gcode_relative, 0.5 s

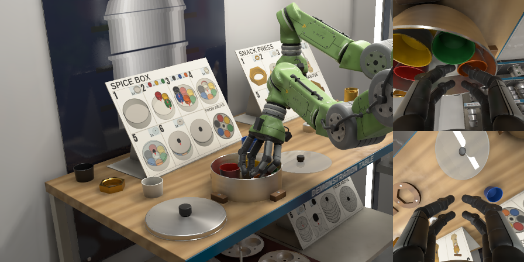R 593 -285 146, 0 0 -100, 68 73 0, 13, tips 18 -14 146, 18 14 147, -18 14 146, -18 -14 146. L 523 49 52, 7 52 -85, -97 23 6, 11, tips 18 14 146, 18 -14 146, -18 -14 146, -18 13 146. Base. Camera -107 1050 562, 60 -74 -31, -79 -61 -6

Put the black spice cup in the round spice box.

T1 G91 G1 X0.0 Y0.0 Z0.0 A0.0 B0.0 C0.0 S12.7
T2 G91 G1 X4.3 Y21.3 Z58.0 A0.0 B0.0 C0.0 S12.1
